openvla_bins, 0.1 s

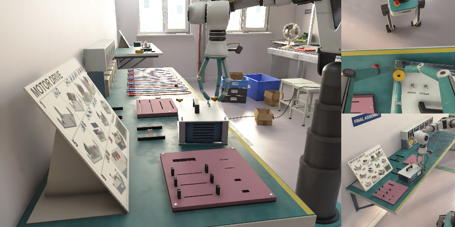R 163 -61 993, 1 95 32, -41 30 -86, 35, tips 0 -24 199, 20 11 199, -21 12 199. Base. Camera 361, -1 -95 -32

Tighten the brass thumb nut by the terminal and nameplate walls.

128 129 127 128 131 130 44 128 130 128 126 127 128 130 127 128 128 128 128
